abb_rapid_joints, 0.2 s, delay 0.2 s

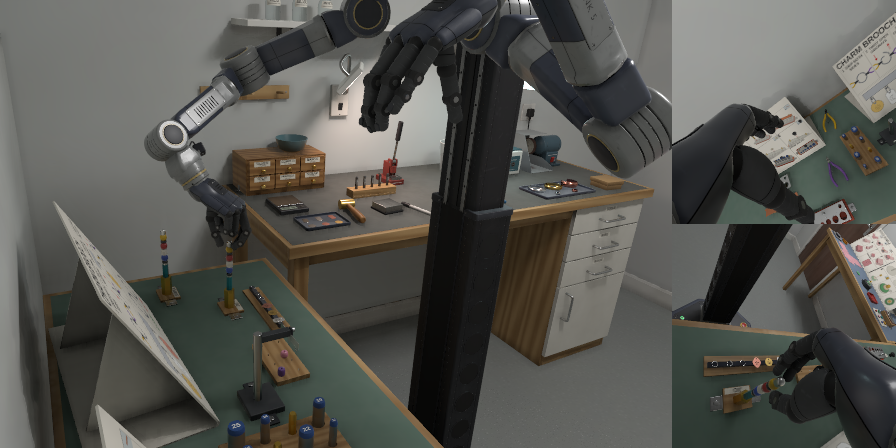R joints 22 62 -98 50 107 -83 -121, 442 -102 161, 0 1 -100, -82 57 0, 17, tips 15 31 124, 24 63 125, 6 64 125, -10 40 64, -22 40 57. L joints 87 68 -44 110 74 -103 6, 383 421 514, 0 0 -100, -100 0 0, 96, tips 15 12 123, 21 -106 124, 4 -106 125, -13 -107 122, -28 -104 102. Torso joints 818. Base. Camera 753 922 617, -45 -82 -36, -88 47 5
T_ROB_R: MoveAbsJ [21.9,62.2,-97.8,50.1,106.9,-83.3,-120.8], vmax, fine, tool0;
T_ROB_R: g_MoveTo 17.4;
T_ROB_R: Set_thumb [14.5,31.5,124.4];
T_ROB_R: Set_index [23.7,63.5,125.3];
T_ROB_R: Set_middle [6.2,64.2,125.3];
T_ROB_R: Set_ring [-9.9,39.9,63.6];
T_ROB_R: Set_little [-21.9,40.4,57.0];
T_ROB_L: MoveAbsJ [87.3,67.9,-43.7,110.3,74.1,-102.6,5.7], vmax, fine, tool0;
T_ROB_L: g_MoveTo 96.0;
T_ROB_L: Set_thumb [15.1,12.0,123.1];
T_ROB_L: Set_index [21.1,-105.7,124.2];
T_ROB_L: Set_middle [4.0,-106.2,125.3];
T_ROB_L: Set_ring [-12.5,-106.9,121.5];
T_ROB_L: Set_little [-28.1,-104.4,102.2];
Set_torso [817.9];
Set_base [0.0,0.0,0.0];

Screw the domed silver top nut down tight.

T_ROB_R: MoveAbsJ [5.3,66.5,-104.0,40.5,101.5,-96.2,-154.2], vmax, fine, tool0;
T_ROB_R: g_MoveTo 6.8;
T_ROB_R: Set_thumb [14.6,36.4,124.4];
T_ROB_R: Set_index [23.7,58.4,125.3];
T_ROB_R: Set_middle [6.4,58.6,125.3];
T_ROB_R: Set_ring [-9.8,39.9,65.7];
T_ROB_R: Set_little [-20.9,39.2,59.5];
T_ROB_L: MoveAbsJ [87.3,68.0,-43.6,110.3,74.2,-102.7,5.8], vmax, fine, tool0;
Set_base [-0.1,0.1,0.0];
